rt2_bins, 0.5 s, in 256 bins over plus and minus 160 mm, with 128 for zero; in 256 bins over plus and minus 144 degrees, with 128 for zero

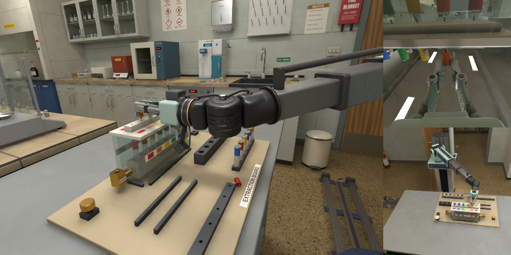R 814 478 1075, 100 -8 0, 8 100 0, 12. Base. Camera 457 888 1193, 44 -84 -32, -89 -45 -3

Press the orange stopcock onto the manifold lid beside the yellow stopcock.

0 128 128 114 128 128 128 254 128 128 128
